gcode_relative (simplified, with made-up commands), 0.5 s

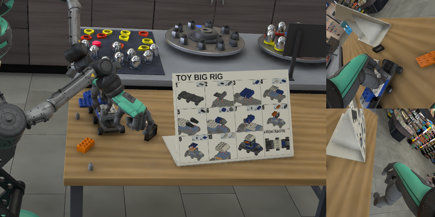R 502 -222 144, 1 0 -100, 94 -35 1, 39, tips 15 10 115, 15 84 116, 6 43 74, -10 41 66, -21 39 59. L 421 45 77, 1 6 -100, -95 31 1, 4, tips 16 -33 124, 16 -59 126, 7 -45 63, -10 -43 56, -22 -42 51. Base. Camera 350 -1650 969, 15 88 -46, 99 -12 8

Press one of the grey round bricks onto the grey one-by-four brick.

T1 G91 G1 X0.0 Y0.0 Z0.0 A0.0 B0.0 C0.0 S39.0
T2 G91 G1 X0.0 Y0.2 Z-3.3 A0.0 B0.0 C0.0 S0.0
